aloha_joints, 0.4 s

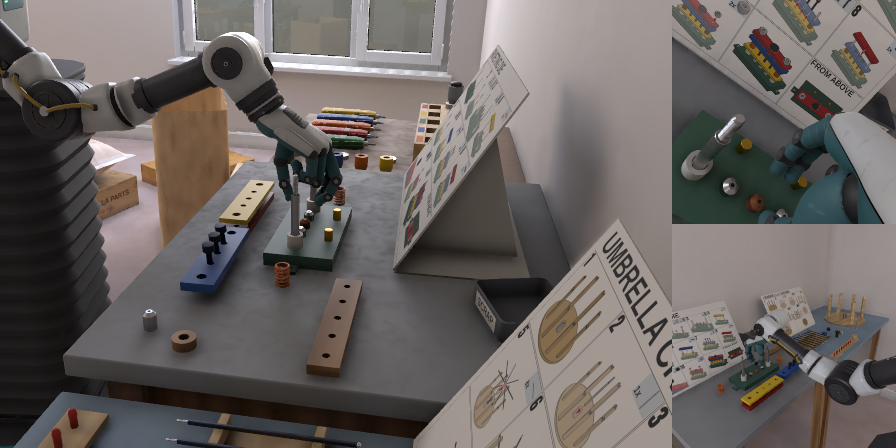R joints 44 15 73 10 -78 5, 644 -363 875, -1 1 -100, 99 -17 -1, 30, tips 15 24 124, 23 68 126, 6 71 125, -10 40 66, -22 40 59. Torso joints 307. Base. Camera 675 -1300 1232, 2 92 -40, 100 -1 3
[0.772, 0.262, 1.280, 0.167, -1.360, 0.080, 0.31, 0.015, 0.024, 0.124, 0.023, 0.068, 0.126, 0.006, 0.071, 0.125, -0.010, 0.040, 0.066, -0.022, 0.040, 0.059, 0.307, 0.000, 0.000, 0.000]

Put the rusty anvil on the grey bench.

[0.730, 0.251, 1.218, 0.160, -1.252, 0.076, 0.20, 0.016, 0.030, 0.123, 0.023, 0.065, 0.125, 0.006, 0.066, 0.124, -0.010, 0.040, 0.065, -0.021, 0.040, 0.058, 0.307, 0.000, 0.000, 0.000]
